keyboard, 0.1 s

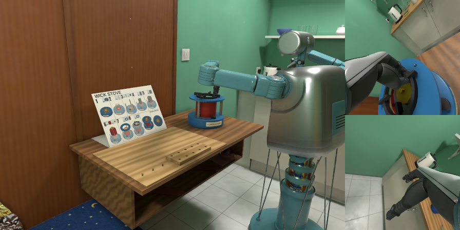R 888 255 1854, 0 100 0, -13 0 99, 96, tips 15 -12 123, 21 106 124, 4 106 125. L 285 324 1583, -5 100 8, -40 6 -92, 1, tips 14 -35 123, 22 -52 124, 6 -52 124. Base. Camera 538, 0 29 96, 100 -2 0

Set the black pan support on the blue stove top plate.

L> x1
